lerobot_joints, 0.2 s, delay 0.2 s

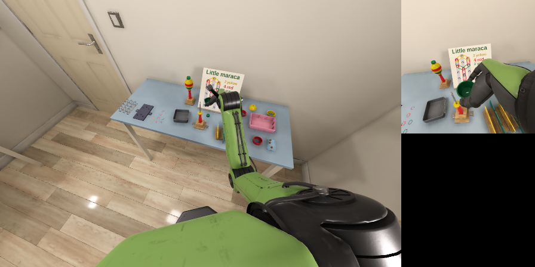R joints 24 5 109 -80 60, 633 -174 244, 46 45 -77, 69 -72 0, 30, tips 15 16 124, 15 77 125, 6 45 63, -10 43 56. Torso joints 749. Base. Head -12 55. Camera 121 -15 713, 56 -12 -82, -21 -98 0
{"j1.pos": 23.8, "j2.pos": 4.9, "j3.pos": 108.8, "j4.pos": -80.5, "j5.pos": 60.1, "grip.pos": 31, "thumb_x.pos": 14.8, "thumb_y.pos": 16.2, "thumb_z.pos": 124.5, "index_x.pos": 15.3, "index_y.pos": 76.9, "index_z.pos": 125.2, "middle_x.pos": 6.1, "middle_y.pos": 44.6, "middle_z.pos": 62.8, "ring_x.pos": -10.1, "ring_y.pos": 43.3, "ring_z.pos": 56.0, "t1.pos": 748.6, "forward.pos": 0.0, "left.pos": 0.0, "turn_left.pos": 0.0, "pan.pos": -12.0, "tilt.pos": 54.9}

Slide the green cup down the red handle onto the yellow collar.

{"j1.pos": 25.0, "j2.pos": 3.7, "j3.pos": 106.5, "j4.pos": -79.4, "j5.pos": 58.6, "grip.pos": 15, "thumb_x.pos": 16.2, "thumb_y.pos": 28.3, "thumb_z.pos": 122.3, "index_x.pos": 16.3, "index_y.pos": 65.0, "index_z.pos": 123.5, "middle_x.pos": 6.1, "middle_y.pos": 44.7, "middle_z.pos": 62.8, "ring_x.pos": -10.0, "ring_y.pos": 43.4, "ring_z.pos": 56.0, "t1.pos": 748.6, "forward.pos": 0.0, "left.pos": 0.0, "turn_left.pos": 0.0, "pan.pos": -12.1, "tilt.pos": 54.9}
